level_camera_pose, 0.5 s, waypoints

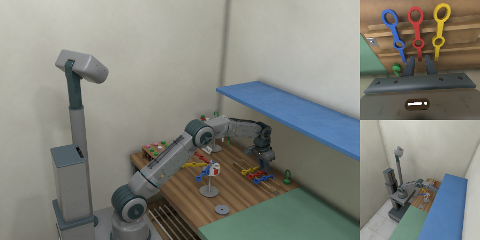R 438 881 1443, 21 97 13, -52 0 85, 26. Base. Camera 934, 1 40 92, 100 -3 0
R610720611521597513448500585026 B500500500

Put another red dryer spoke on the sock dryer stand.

R610723611521597513448500585026
